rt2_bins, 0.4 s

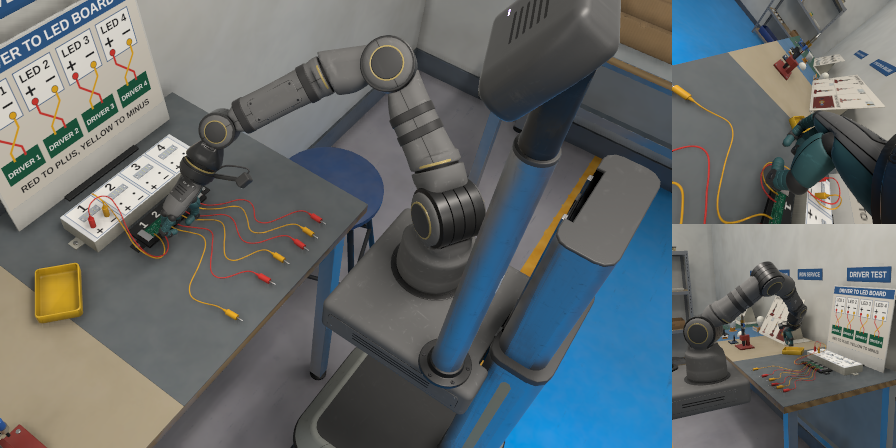R 477 223 104, 7 3 -100, 12 99 4, 11, tips 14 23 90, 15 56 91, 6 37 62. Base. Camera -154 730 1117, 32 -54 -78, -81 -58 7

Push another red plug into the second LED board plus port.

0 83 106 115 131 182 145 219 128 128 128 128 128 128 128 128 128 128 128 128
